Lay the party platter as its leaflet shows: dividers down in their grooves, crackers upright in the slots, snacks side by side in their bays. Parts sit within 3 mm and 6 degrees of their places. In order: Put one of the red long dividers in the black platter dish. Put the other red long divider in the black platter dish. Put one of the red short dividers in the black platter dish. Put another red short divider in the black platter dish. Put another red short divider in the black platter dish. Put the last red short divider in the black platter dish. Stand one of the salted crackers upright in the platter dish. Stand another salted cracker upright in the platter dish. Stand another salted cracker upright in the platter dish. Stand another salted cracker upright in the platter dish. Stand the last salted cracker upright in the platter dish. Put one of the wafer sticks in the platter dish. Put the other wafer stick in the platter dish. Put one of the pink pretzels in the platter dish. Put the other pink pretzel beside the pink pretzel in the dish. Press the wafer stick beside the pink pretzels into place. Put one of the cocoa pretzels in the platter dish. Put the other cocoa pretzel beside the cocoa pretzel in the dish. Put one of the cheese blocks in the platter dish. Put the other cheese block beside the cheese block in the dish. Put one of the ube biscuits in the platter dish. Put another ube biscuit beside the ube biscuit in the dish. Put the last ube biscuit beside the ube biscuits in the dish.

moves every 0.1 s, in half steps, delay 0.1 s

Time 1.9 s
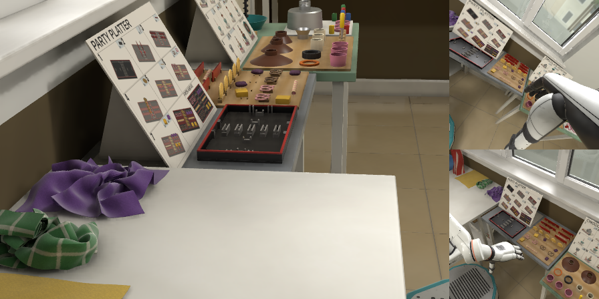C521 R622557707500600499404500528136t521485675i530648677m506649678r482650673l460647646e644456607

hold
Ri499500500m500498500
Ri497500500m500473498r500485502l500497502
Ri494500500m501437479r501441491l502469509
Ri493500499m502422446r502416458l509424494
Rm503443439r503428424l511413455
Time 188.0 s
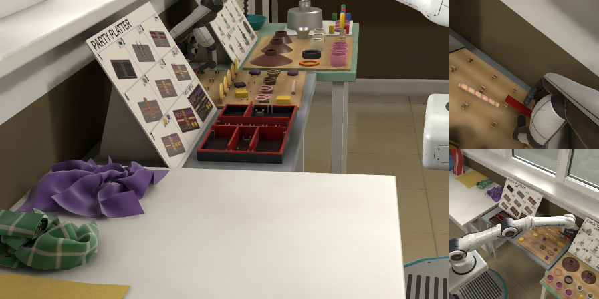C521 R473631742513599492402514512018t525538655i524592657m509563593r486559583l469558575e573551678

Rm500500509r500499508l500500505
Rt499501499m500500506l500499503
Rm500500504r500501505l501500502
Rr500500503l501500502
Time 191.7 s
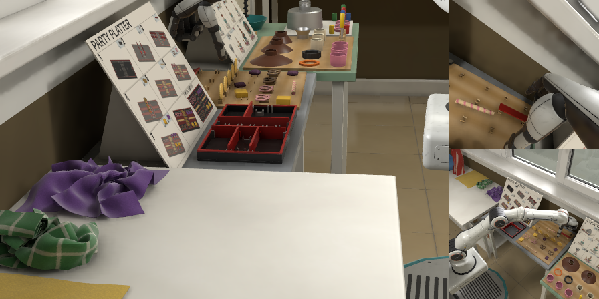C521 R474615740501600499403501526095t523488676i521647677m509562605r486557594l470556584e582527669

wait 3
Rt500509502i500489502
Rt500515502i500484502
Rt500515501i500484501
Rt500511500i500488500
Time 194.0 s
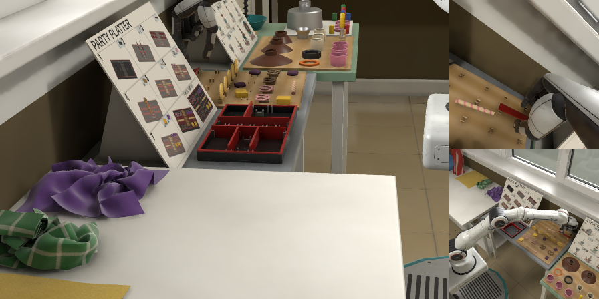C521 R474615740501600499403501526020t522535676i522593678m509562605r486557594l470556584e582527669

Rt499500500r500500501
Rt499497501
hold
R501504498
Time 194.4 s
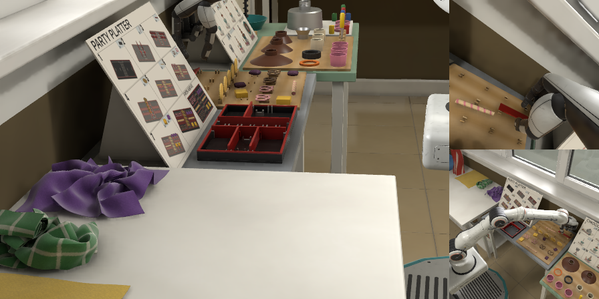C521 R474615740501600499403501526017t521539676i522593678m509562606r486557594l469555585e582527669

R497522501
R494534501
R496532500
R498520499
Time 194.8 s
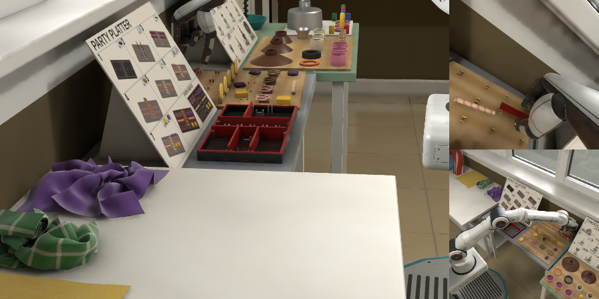C521 R474620741501600499403501526017t521539676i522593678m509562606r486557594l469555585e581529670

R500508500
hold
R501496498
hold
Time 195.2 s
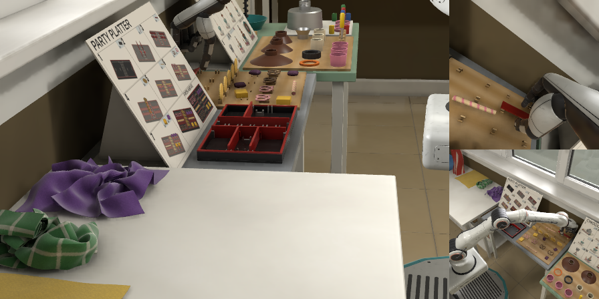C521 R473622741501600499403501526017t521539676i522593678m509562606r486557594l469555585e580530671

hold
R498510499
R495520497499500502500
R498522496
R501516498
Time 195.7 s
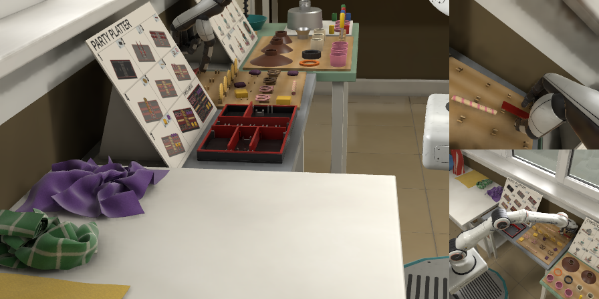C521 R472625741501600499403501526017t521539676i522593678m509562606r486557594l469555585e579531671

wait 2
R501498498i500501500
hold
Rt500503500i500497500
Rt500505500i500496500
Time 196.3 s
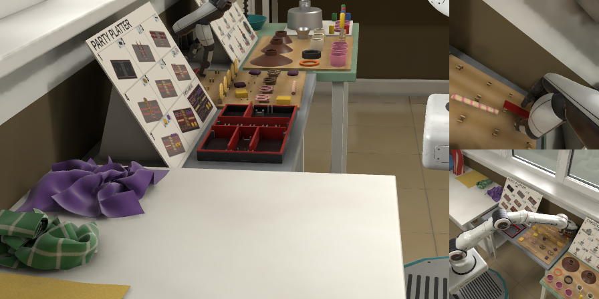C521 R472627741500600499403501526017t521539676i522593678m509562606r486557594l469555585e579532671

Ri500495500
Rt500504500i500496500
Ri500497499m500500499r500500499l501500499
Rt500505499i500494498m500500495r500500496l501500496
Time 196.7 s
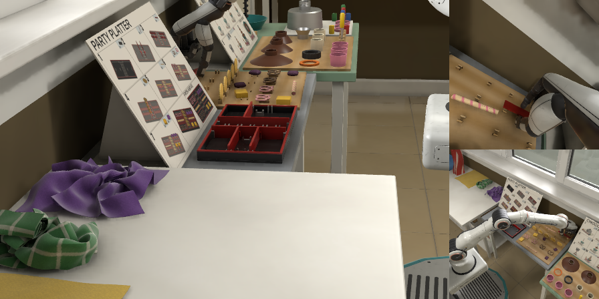C521 R472627741500600499403501526010t522544676i522589678m509562606r486557594l469555585e579532671

R503498499t500505499i500494499
Ri500496499m500500495r500500496l501501496
R506498499m500500495r500500496l501501496
Rt500503499i500497499r500500496
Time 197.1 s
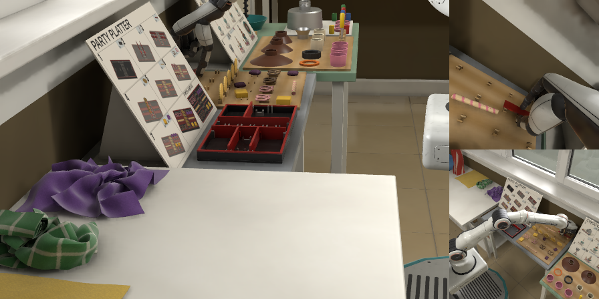C521 R472627741500600499403501526004t522547676i522584677m509562600r486557590l470556580e579532671

R506498499t500502500i500498500m500500496r500501496l500501497
Rm500500496r500501497l500501497
R504500498t500501500i500499500r499502498l500501498
Rm500500499l501500500
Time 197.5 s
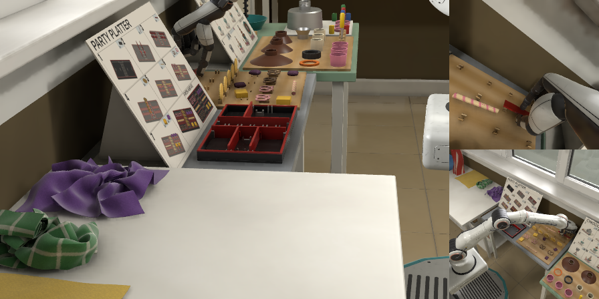C521 R473627741500600499403500526004t522548676i522584677m509562595r486558585l470558576e579531671

Rm500500502r499501501l500499502
Rt499500500m500500504r500500503l500499503
Rt500499500i500500501m500500504l500499503
Rm500500504r500499503l501499503
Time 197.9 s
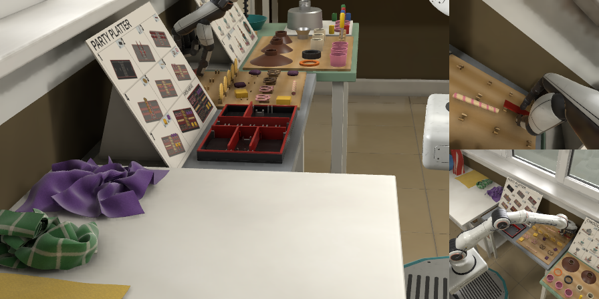C521 R473627740500600499403500526004t522548676i522584677m509562597r486558587l469557578e580531671

Rt500499500i500502500m500500503r500499503
Ri500500499m500500503l501500502
Rt500498501i499503500m500500503r500500503l500500502
Rt500501501m500500504r500500504l500500504
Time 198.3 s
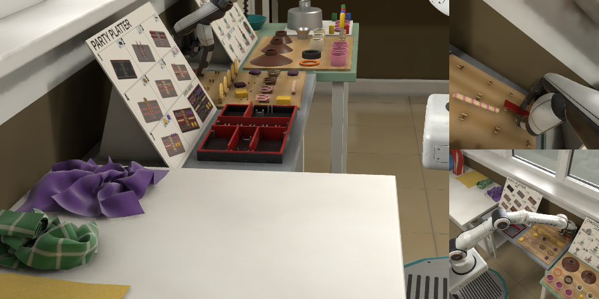C521 R473627740500600499403500526005t521547676i522585678m509562602r486557590l470556581e580531671

R502500501t500504500
R498500503t500506500i500501500
R498500503t500506500
R497500501502500501500t500503499i500497499l501500500
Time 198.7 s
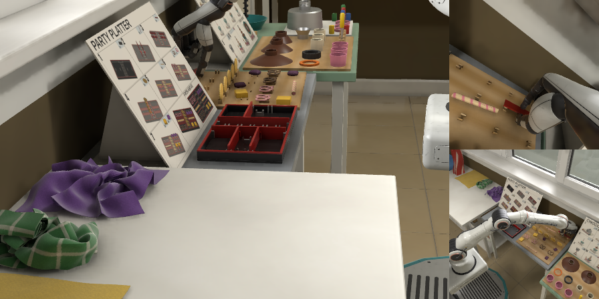C521 R473627741500600499403501526004t522549677i522587678m509562605r486557594l469556585e579532671

Rt500506498i501493499m500500496r500500496l501500497
R498500499
R498500499i501494499m500500495r500500496l501501496
R498500499t500506498m500500495r500500496l501501496
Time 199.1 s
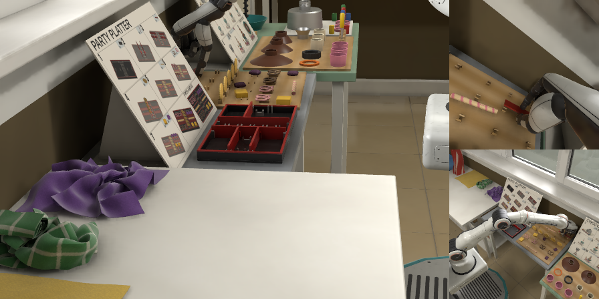C521 R472627741500600499403500526002t522550677i522585678m509562601r486557590l470556582e579532671

R498500499r500500496
R498500499m500500496r500501496l500501497
Rt501503499m500500496r500501496l500501497
R501500498m500500496r500501496l500501497
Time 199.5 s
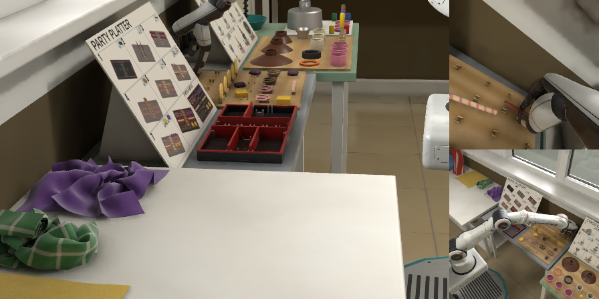C521 R472627741500600499403500526000t521553675i523583678m509563596r486558586l470557578e579532672

Rm500500496l500501497
R501500498r499502498
Rt500501500
Rr499502499
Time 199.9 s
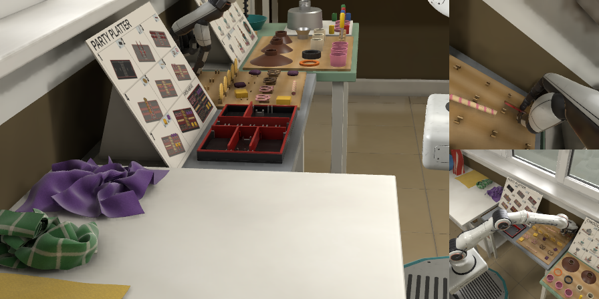C521 R472627741500600499403500526000t522554675i523583678m510563592r486559582l469559574e579533672

hold
hold
R499500497
R497500498
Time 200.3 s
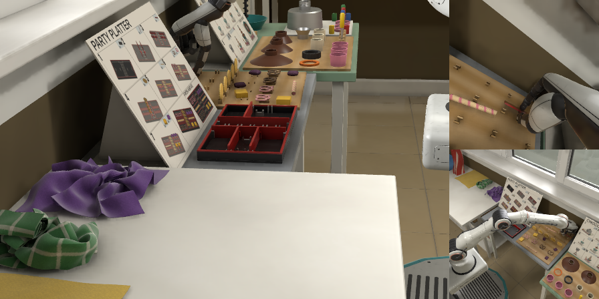C521 R472627741500600499403500526000t522553676i523583677m510563592r485560582l469559574e579533672

R497500498t500503500i500496499
R497498498t501503499i500497499
R496498500
R496500500t500503499i500497499
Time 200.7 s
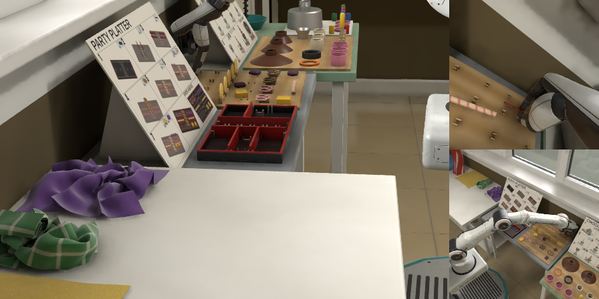C521 R471627741500600499403500526000t522555675i523580677m510563592r485560582l469559574e578533672

R497498498
R498498499t500501500
R498498499
hold
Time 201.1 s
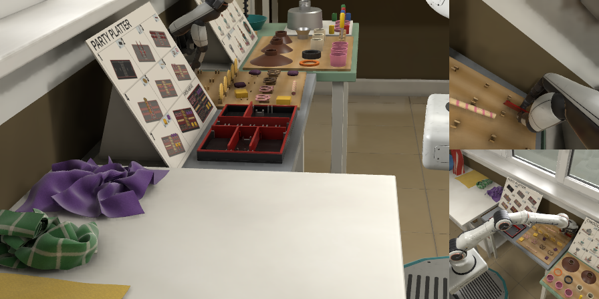C521 R470628742500600499403500526000t522556675i523579677m510563592r485560582l469559574e577535672

hold
hold
hold
hold
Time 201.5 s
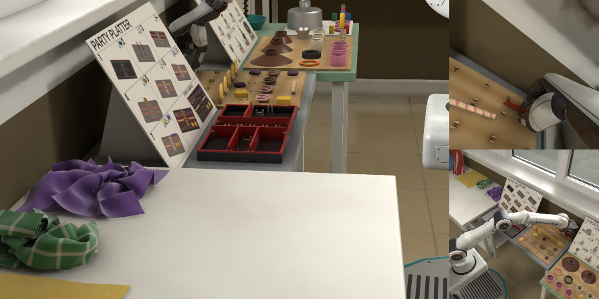C521 R470628742500600499403500526000t522556675i523579677m510563592r485560582l469559574e577535672

hold
R500498500
hold
hold
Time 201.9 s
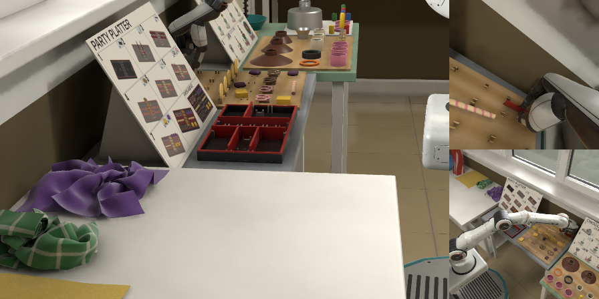C521 R469628742500600499403500526000t522556675i523579677m510563592r485560582l469559574e577535672

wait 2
Ri500499500
Ri500500501
Rt500499500i500501500
R501498498t500498500i500502500
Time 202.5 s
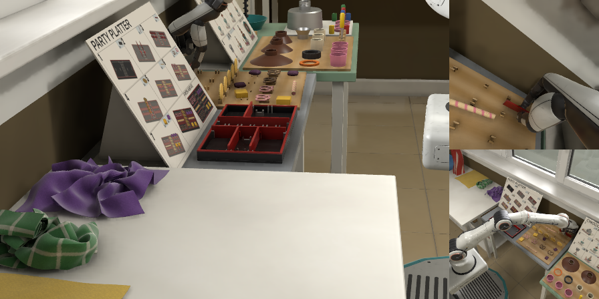C521 R469627742500600499403500526000t522556675i523579677m510563592r485560582l469559574e577535672

Rt500497500i500503499
Rt500496500i499504500
hold
Ri499501500
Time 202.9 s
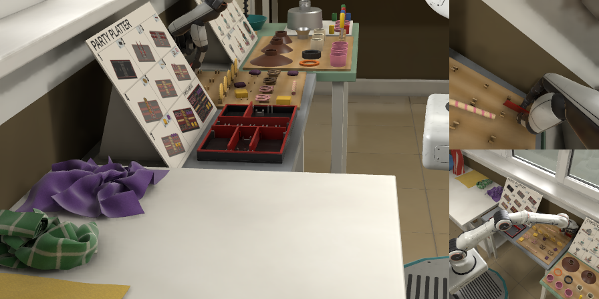C521 R469628742500600499403500526000t522552675i523583676m510563592r485560582l469559574e577535672

Rt500498500
Rt500499500i500499500
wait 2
R500492500500498500500
R498488499500496500500
R500486500500496500500t500497501i500502501m500498504r500498503l500499502
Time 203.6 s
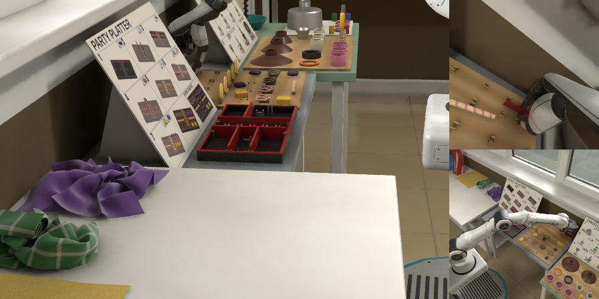C521 R469627742500600499403500526001t522551675i523582677m510563592r485560582l469559574e577535672

R500490500500496500500t500496501i500504501m500499507r501497505
Rt499495501i499504501m499500506r501496506l501497505
Rt500497501i499503501m499500504r500497505l501499504
Rm499500503r500500503
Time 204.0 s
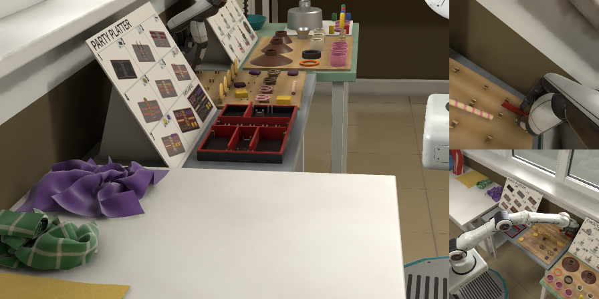C521 R469625742500600499403500523005t522547676i523586678m509561598r486557586l469557577e577536673

Rt500499500m500500503r500500503l500500502
Rm500500503r500500503l500500502
Rm500500503r500500503l500500502
Rm500500503l500500502
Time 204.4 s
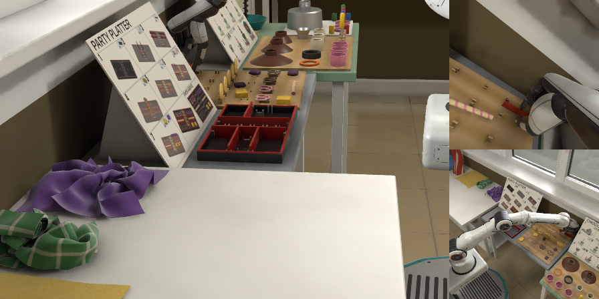C521 R469625742500600499403500523008t521545676i522588679m509561601r486556591l469556581e577536673

Rm500500503r500501502l500500502
Rm500501503
R500498496l501499502
R500498493501502498500
hold
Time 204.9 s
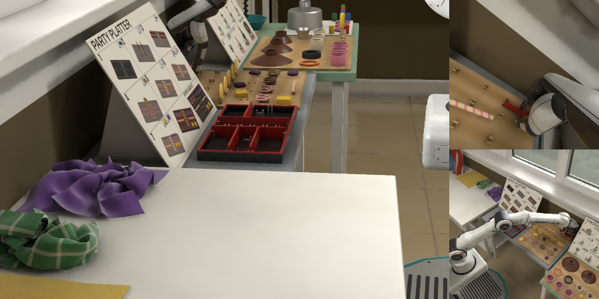C521 R469625742500600499403500523008t521545676i522588678m509562605r486557594l470556584e577536673

R501496498500500500500
hold
hold
hold
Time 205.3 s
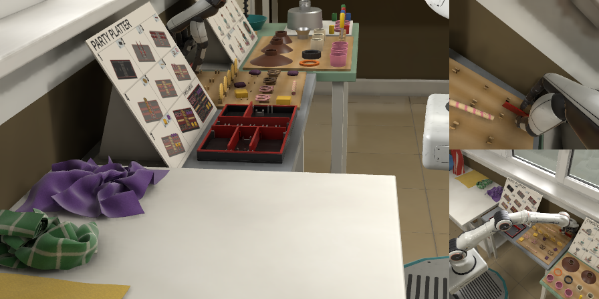C521 R469625741501600499403501524008t521545676i522588678m509562605r486557594l470555585e577536672

hold
R501498498t500502501i500496500
Rt500504501i501494500
Rt500504500i501493500
Rt500506500i501493500
R501498498t500506500i501494500
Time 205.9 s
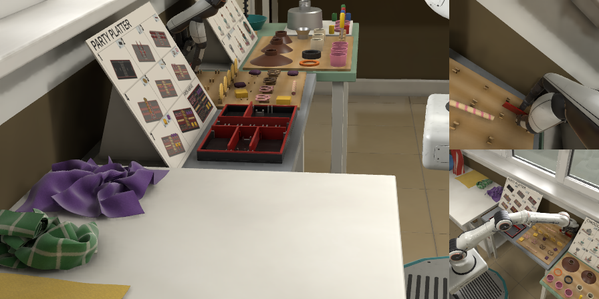C521 R469625741501600499403501524002t522549677i523582679m509562605r486557594l470555585e577536672

Rt500505500i501493500
Rt500506500
Rt500506499
Rt500505498i500494498m500500499
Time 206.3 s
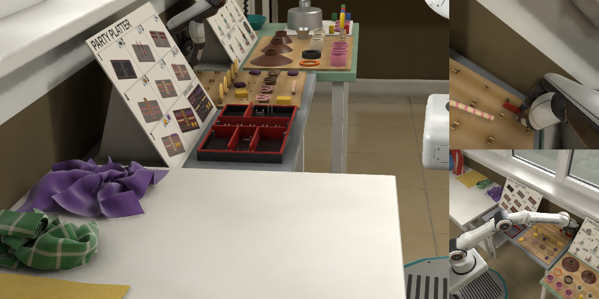C521 R469625741501600499403501524000t522554677i524576679m509562605r486557594l470555585e577536672

Rt500509497i501489496m500500496r500501496l500501497
Rt501513495i502485494m500499495r500500496l501501496
Rt502515495i502489496m500500495r500500496
Ri502491497m500500495r500500496l501501496
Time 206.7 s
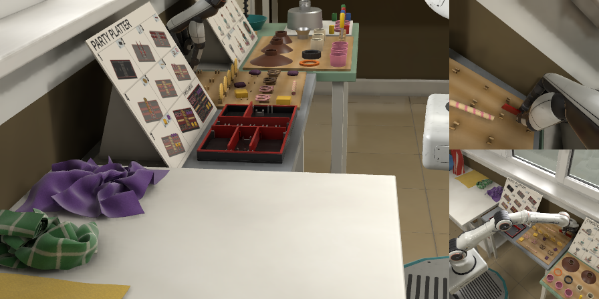C521 R469625741501600499403501524000t521552677i524571678m509561601r486557590l470556581e577536672

Rm500500496r500500496
Ri501492497m500500496r500500496l500501497
R501496498m500500496r499501496l500501497
R501492498
